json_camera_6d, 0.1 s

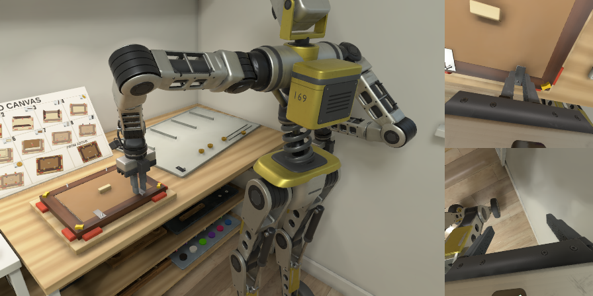R 433 58 1337, 14 83 54, 77 -43 47, 110. L -263 127 973, -4 89 46, 65 -33 69, 17. Base. Camera 637, 4 -89 -46
{"right": {"position": [0.433, 0.058, 1.337], "rotation": [-0.620, -0.350, 0.702, 0.772, -0.434, 0.465], "gripper": 0.110}, "left": {"position": [-0.263, 0.127, 0.973], "rotation": [-0.758, -0.327, 0.564, 0.651, -0.326, 0.686], "gripper": 0.017}, "base": [0.000, 0.000, 0.000]}

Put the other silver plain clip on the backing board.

{"right": {"position": [0.433, 0.058, 1.337], "rotation": [-0.620, -0.350, 0.702, 0.772, -0.434, 0.465], "gripper": 0.110}, "left": {"position": [-0.263, 0.132, 0.975], "rotation": [-0.758, -0.328, 0.564, 0.651, -0.326, 0.686], "gripper": 0.000}, "base": [0.000, 0.000, 0.000]}
